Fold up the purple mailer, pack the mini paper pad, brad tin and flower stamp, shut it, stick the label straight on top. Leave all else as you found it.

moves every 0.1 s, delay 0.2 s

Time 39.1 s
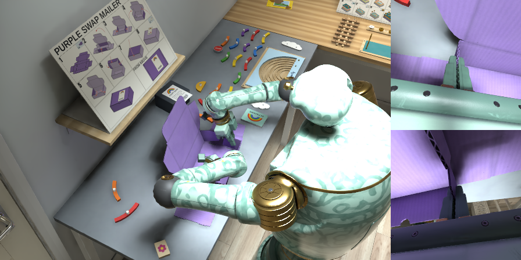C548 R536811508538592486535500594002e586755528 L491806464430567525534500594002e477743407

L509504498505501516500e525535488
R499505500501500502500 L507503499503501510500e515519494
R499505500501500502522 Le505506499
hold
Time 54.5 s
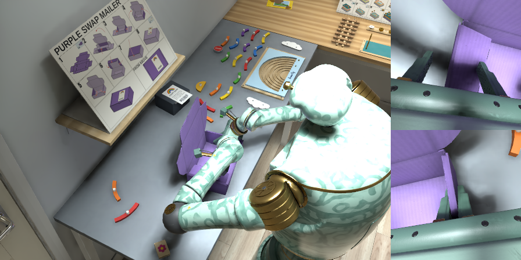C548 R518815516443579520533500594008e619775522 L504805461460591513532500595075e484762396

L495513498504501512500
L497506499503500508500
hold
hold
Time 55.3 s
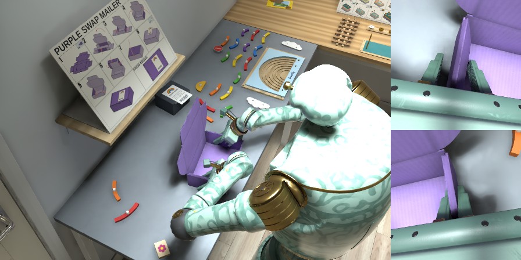C548 R518815516442579520533500595008e619775522 L502814461442579520532499595038e488768394

hold
hold
R502505497 L500505500500500501497
R503510495500499500500 L500510500
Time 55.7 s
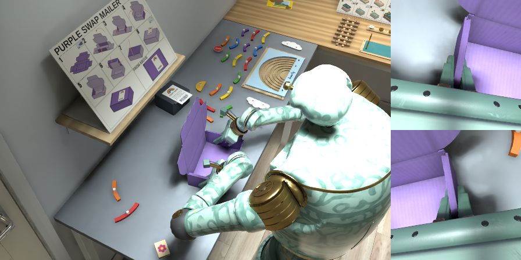C548 R518815516442579520533500595008e619775522 L502814461442579520533500595008e488768394

R503512495502499500500 L500512500497500501500
R503513494504499499505 L500514500495499502510
R502513494504499499500 L500514500495499501505
R502512495503500499500 L499509500497499502500
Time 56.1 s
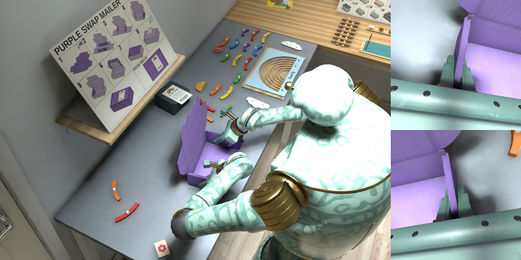C548 R518815516442579521532499595008e619775522 L502814461442579520533500594008e488768394

L499508501
hold
R501510497502501502500 L498508501498498504500
L498509500
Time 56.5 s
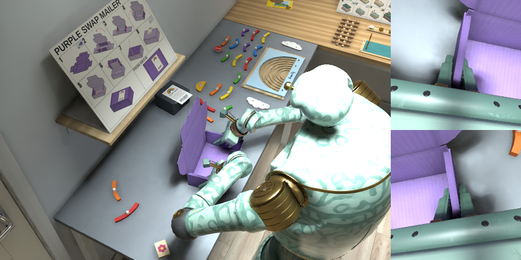C548 R519816515444580522531495595014e619775521 L502816461443580517534504594014e489768395

R501510499499501503500 L497509498502498503500
R502510501496501504500 L497509496505497502500
hold
R503510503501501503505 L496509496500499504507e504506495
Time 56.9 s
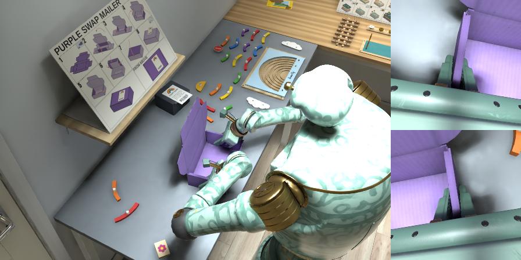C548 R519816515444580521531497595014e619775522 L502816461444581518534503594013e488768394

R502510503506500501500 L497508496495501505500
R502509502511500499511 L497508497491501507510
R502509501511500500500 L497508497490501507500
R501508500508500501534 L497507498493500506534
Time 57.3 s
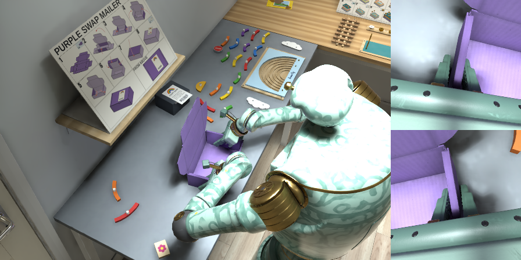C548 R519816515444580520532499595019e619775521 L502816461444581518532501595020e490770394

R500501496500500504500 L499500502502499504500
R500491493491501505500e508496506 L501490504509499500500
R508475493489502499500e503490512 L508474501508499493500e494496494
R516460494491501492500e494484516 L516460497503499487500e495494499
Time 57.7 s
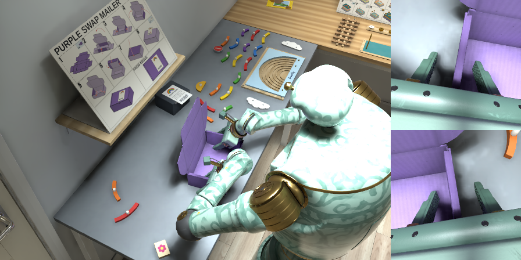C548 R519816516447580528531487594064e618776520 L502816460441580510533512594064e492772395

R518461494493500488500 L518461495499499486500e490485508
R515469496495500487500 L515469496497500487500e479470516
R511476497496500488500 L511476497496500489500e466447521
R507484499498500493500 L506485497497499493500e473454516
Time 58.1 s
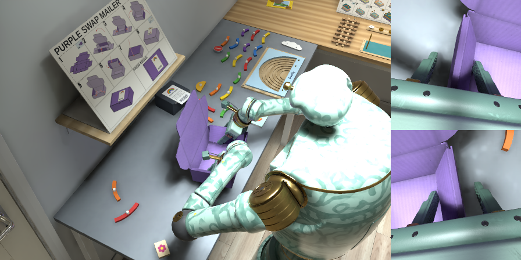C548 R524803513454588515532500595064e616771526 L507802460455588516533500594065e488768395

L502493498498499497500e488476507
hold
hold
hold
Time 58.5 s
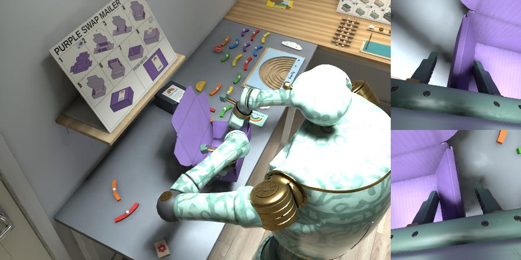C548 R527796512464593512532500595064e612766529 L510795459464593513532500595065e479753401

R492515502502501507500 L493516502502500507500e504509497
R484529504505501514500 L486531504505500515500e510520494
R483535505506500516500 L484536504505500517500e513525492
R485532505505499515485 L485532504505500515485
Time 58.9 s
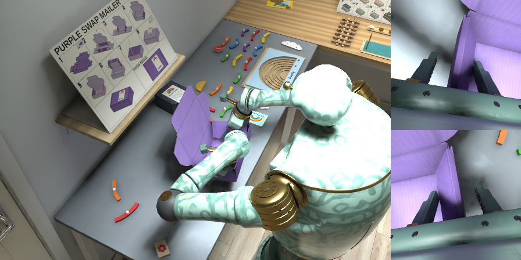C548 R527797512463592512532500595064e613768528 L510796459464592512532500595065e480754401

R488525504504499511500 L488525503504501511500
R492518503503500507460 L492518502502501506460
R496510502501500504460 L495511500501500503460
R501505507502501501476 L497506497500500502476e503507495
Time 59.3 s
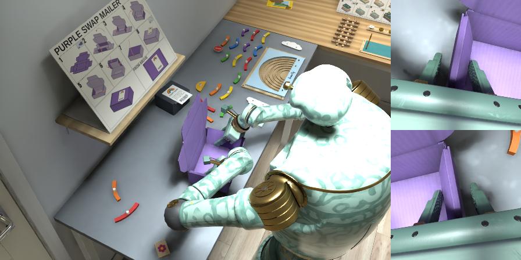C548 R520812514444581518532500595050e619775522 L503811461444581519532500595050e484762398

L498503497e504507496
R501503504 L498503497498499501500
hold
hold
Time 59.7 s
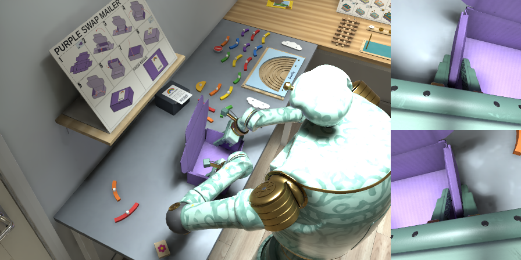C548 R518814514442579518531501595020e620776521 L502813462443579521533499594020e485764397

hold
hold
hold
L500501500
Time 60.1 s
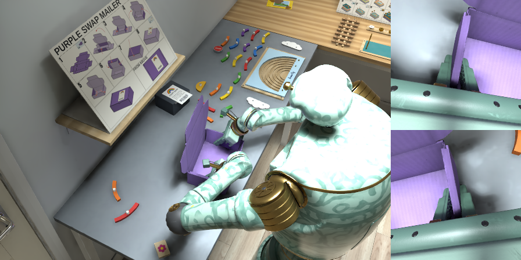C548 R518814514442579518532501595015e620776521 L502814461443580520532499595015e485764397

hold
hold
hold
R499501498500500501515 L501501502500500501515
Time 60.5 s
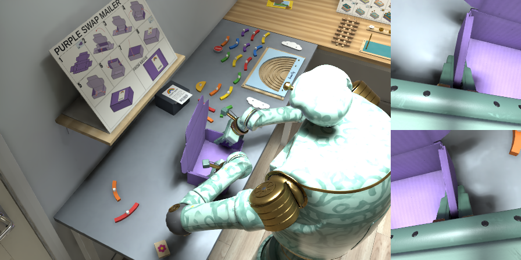C548 R519814515443580520532500595008e620776521 L502814461443580519532500595009e485764396

hold
R499501498500500502495 L500502501500500502476e504506498
R500499501500500501476 L499499499e505508494
R501497501 L499498498e505507493
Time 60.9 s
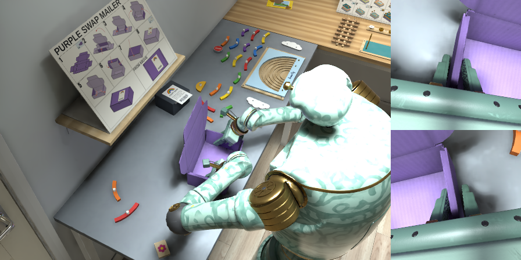C548 R519814515443580519532500595023e620776521 L502814461443580519532500595024e485764397

R500498498500500501500 L500499501e505507495
R500500497 L501501501e505506497
L501501501500500500500e503504499
Le501502500
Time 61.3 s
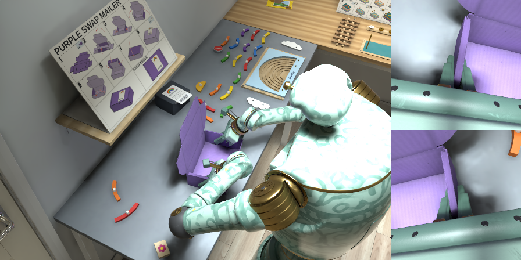C548 R519814515442579520532500595008e620776521 L501814461442579520532500595008e487767395

R499500497
hold
R500500497500500501509 L501501501500500500509
R500504498 L501505501
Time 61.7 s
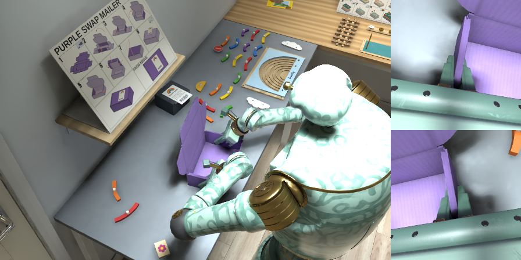C548 R519815515442579520532499595008e620776521 L502814461442579520532500595008e488768394

R500509500500500500500 L500510500
R500511500503500500500 L501511499497500501500
R500512499504500499500 L501512500495501502500
R500511499504500499500
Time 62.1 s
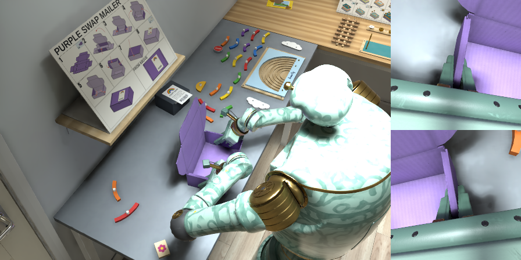C548 R519815515442579520532499595009e620776521 L501814461442579520532500595009e488768394

R500511499
hold
L500510500498499503500
hold
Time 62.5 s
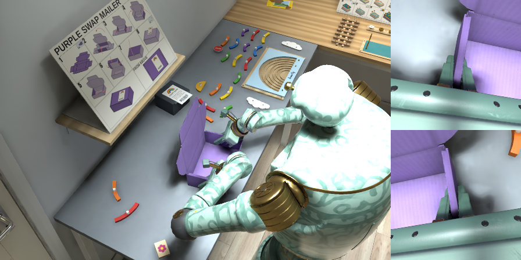C548 R519815515443579522531497595009e620776520 L502815461442580518533503594010e488768394

hold
R500511499501501500510 L500510500499499502510
R500511499500501500504 L500510500500499502504
hold
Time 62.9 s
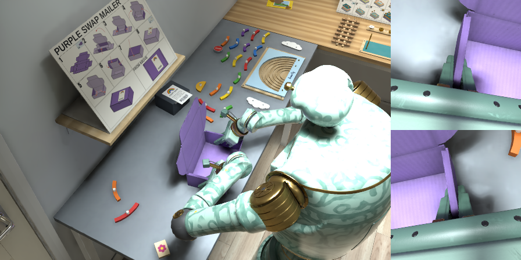C548 R519815515443579522531496595009e620776520 L502815461442580518533503594010e489768394

hold
hold
hold
hold
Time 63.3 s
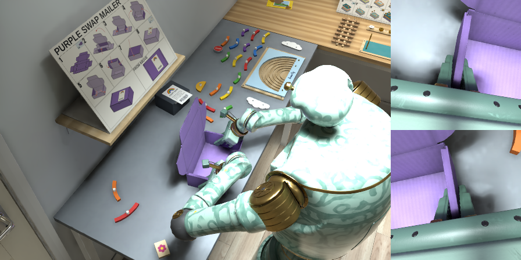C548 R519816515444580521531497595013e619776520 L502816461444581518533502594014e488768394

hold
hold
R500509501501501502494 L499509499500499504494
R500509502 L499509498
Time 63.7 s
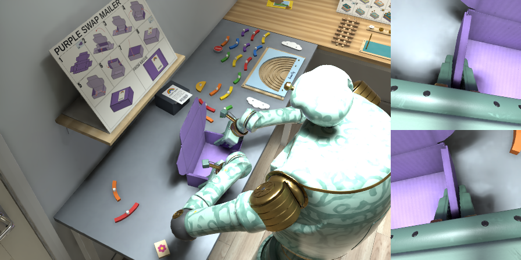C548 R519816515444580521531497595013e619776520 L502816461444581518533502594014e488768394

R500510502 L498509497
R500510503
L498510497499500504500
hold
hold
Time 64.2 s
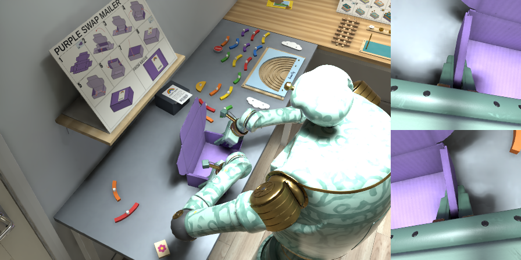C548 R519816515444580520532498595009e619776520 L502816461444581518533502594009e488768394

R500510503501500503504 L498510497501500503504
R500510504499500503500 L498510497502500503500
R501510504498500503500 L498509496502500503500
R501509506 L497509495502500503500e501504491
R501509506500500503500 L497509495502501503500
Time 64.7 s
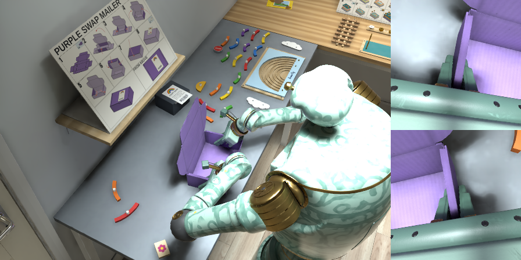C548 R519816515444580519532500595013e620776521 L502816461444581519532500595013e488768393

hold
hold
R500510504503499502495 L498509497499502505495
R500510502505499502500 L498509499497502505500
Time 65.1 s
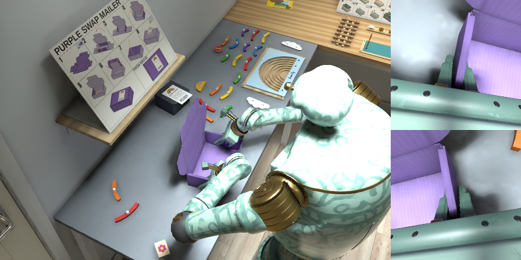C548 R519816515444580518533502594013e620776521 L502816461445581520531498595013e488769392

R499510501506499501500 L499510501495501505500
R499510499507500501500 L499510502494500506500
hold
R498510498504501502500
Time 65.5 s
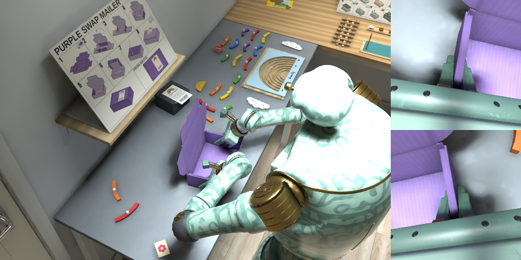C548 R519816515444580521532498595009e619776520 L502816461444581518533502594010e489770393

hold
hold
R499510501501501503503 L498510500500499504503
R500510503498501503500 L497510498503499503500
L497510497
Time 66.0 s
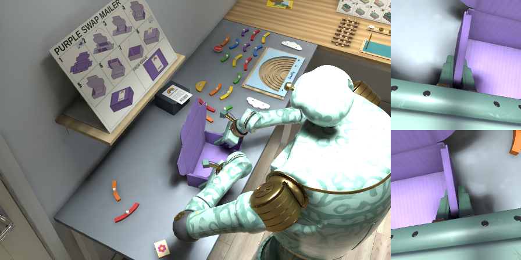C548 R519816515444580522531496595010e619776520 L502816461443581517534503594011e490770394

R500510504502502503495 L497510497500499504495
R499510502504501502500 L498510499497500505500
R499510499506500501500 L499510502495500505500
R499510499506500501500 L499510502496500505500
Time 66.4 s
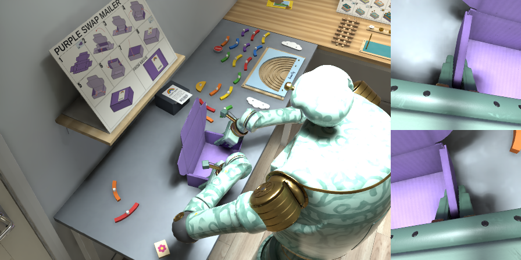C548 R519816515444580520532498595009e619776520 L502816461444581518533501595010e489770393

R499510499504501502503 L499510502498499505503
R499510500501501503500 L498510500500499504500
R500510502498501503500 L497510498503499503500
R500511504 L497510497
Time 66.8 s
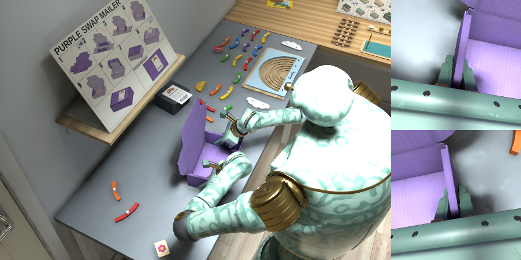C548 R519816515444580522531495595013e619777520 L502816461444581517534504594013e490770394

R500510504501502503495 L497510497500499504495
R499510502504501502500 L498510499497499505500
R499511499506500501500 L499510502495500506500
hold
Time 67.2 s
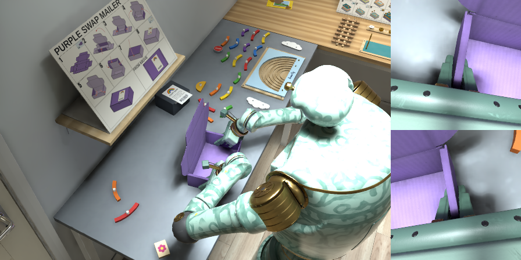C548 R519816515444580521532498595009e619776520 L502816461444581518533502594010e489770393

R498510498504501502500
hold
hold
R499503499500501503520 L499503502501499504520e502501503
R499497499497501504540 L498497501504499503540
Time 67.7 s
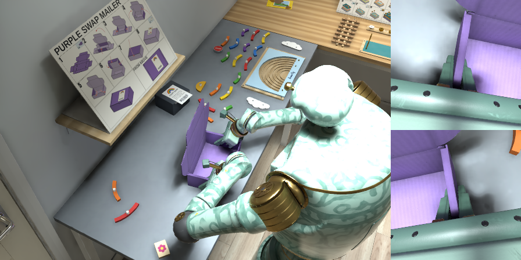C548 R519816515445580522531495595010e619777520 L502816461444581517534504594010e490770393

R499493501500502503534 L498493501502499504540
R501489501503501501500 L500490500498499503525
R509476497499501494500 L509476497497500495500e503501503
R517463495494501488500e488486514 L517462494498500487500e497496502
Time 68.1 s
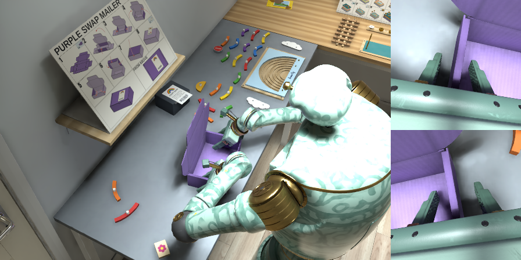C548 R519815515443580520532499595064e620776520 L502814461443580518533502594052e489770393

R518461494493500485500 L518461494498500484500e487483508
R516468495494500485500 L516467496496500485500e473461518
R512476496496500488500 L511476497496499489500e468448521
R506487498498500493500 L506487497497499494500e480464513
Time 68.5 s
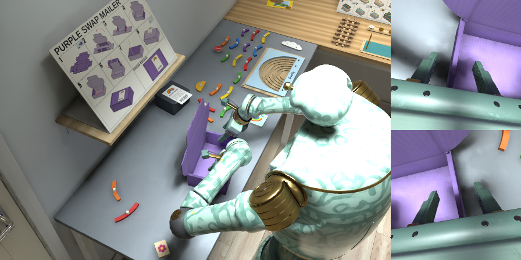C548 R525801513457589515532500595064e616772525 L508800459458589516533499594064e488768395

Le493487503
hold
hold
R501483500 L500483501e485461513
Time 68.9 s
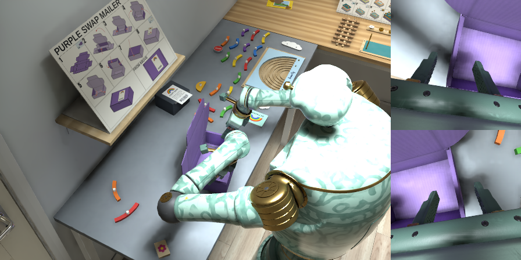C548 R527796512465593512533500595064e611768528 L510795458465593512533500594064e479754400

R501468500 L500467501e476426522
R501472500 L500472500e484438516
L501488498e494473505
hold
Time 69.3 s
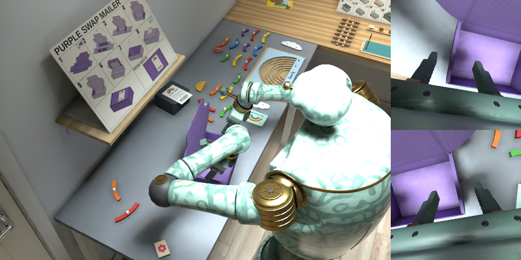C548 R527788513464593512533500595064e609765530 L510787458464592512533500595064e474739405

hold
R500500500
L500500500
L500500500
B500497502
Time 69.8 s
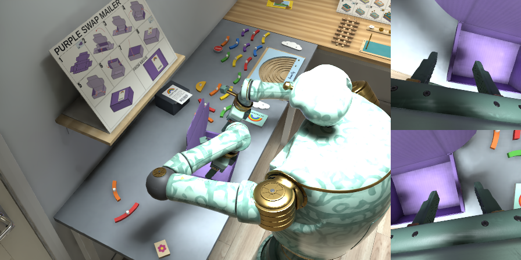C548 R527787512465593512533500595064e608763531 L510786458465593512532500595064e473732407

B499492505
B498487508
B498483511
B497479514
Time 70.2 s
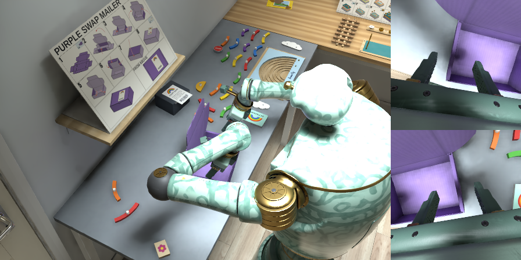C548 R527787513465593512532500595064e608763532 L510786458465593512532500595064e474732407

B497475517
B496471519
B496466522
B495463524
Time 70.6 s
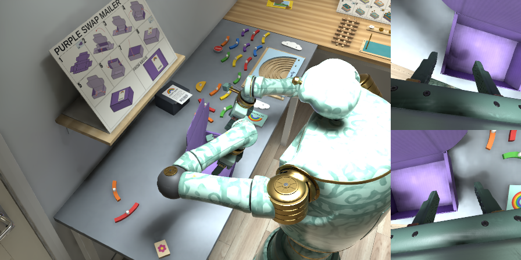C548 R530787516464593510528500596064e610763539 L516786461464593510527500596064e481732408

B495459527
B495456529
B495453531
B494450532
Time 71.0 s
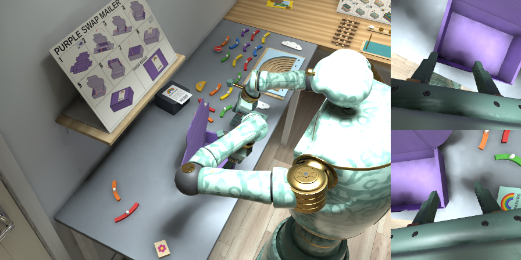C548 R535787523464593508520500598064e613763550 L525786466463593507520500598064e493732410

B494447534
B494446535
B494444537
B494443538
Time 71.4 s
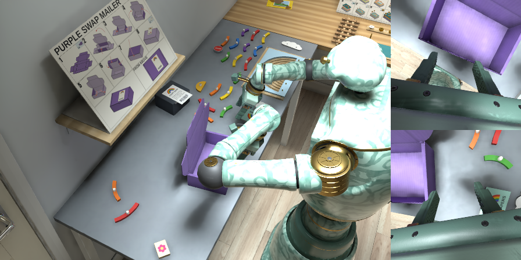C548 R541787531463593504511500599064e615763566 L536786475463593504511500599064e509732415

B494441538
B494440539
B494440539
B494441539
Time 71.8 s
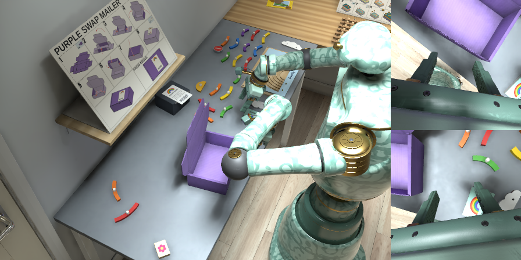C548 R545787542463593500500500600064e615763584 L547786485463593500500500600064e526732423

B493440539
B493441538
B494442537
B494445536
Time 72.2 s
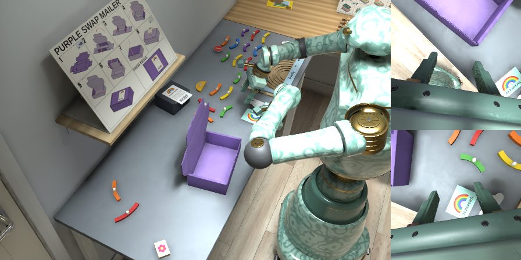C548 R549787553463593496488500599064e613763603 L557786496463593495488500599064e544732433

B494446536
B494448534
B495450532
B495453530
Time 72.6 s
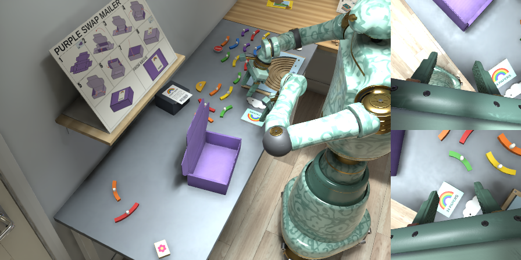C548 R551787564464593492478500597064e610763620 L565786508464593491477500597064e559732444

B495456529
B495460527
B495464524
B496467521
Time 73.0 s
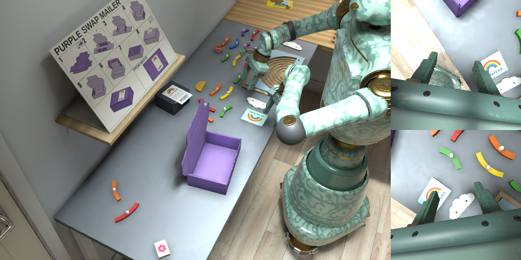C548 R552787573465593488469500595064e606763635 L571786519465593488469501595064e571732455

B497470519
B497474517
B497479514
B498484510
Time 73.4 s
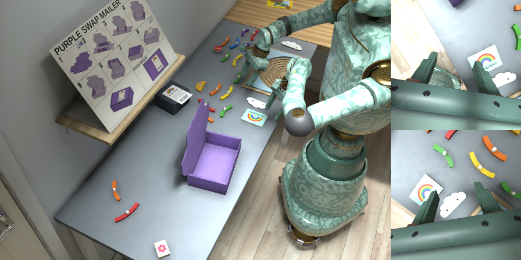C548 R552787579465593486463500593064e602763645 L574786527465593486463501593064e579732463

B498489507
B499493505
hold
hold
